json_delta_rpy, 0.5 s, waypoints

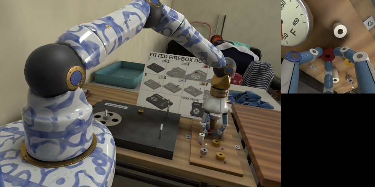R 461 -367 27, 0 0 -100, -96 -29 0, 25, tips 0 -21 146, 18 10 146, -16 10 146. Camera -272 -256 414, 91 22 -35, 27 -96 9

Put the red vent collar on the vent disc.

{"arm": {"position": {"x": -9.0, "y": 40.8, "z": 74.6}, "rotation": {"roll": 0.1, "pitch": 0.0, "yaw": 1.0}, "grip": 0.07, "thumb": {"thumb_x": 0.0, "thumb_y": 11.9, "thumb_z": -5.0}, "index": {"index_x": -13.6, "index_y": -8.6, "index_z": -6.5}, "middle": {"middle_x": 12.3, "middle_y": -9.3, "middle_z": -7.0}}}
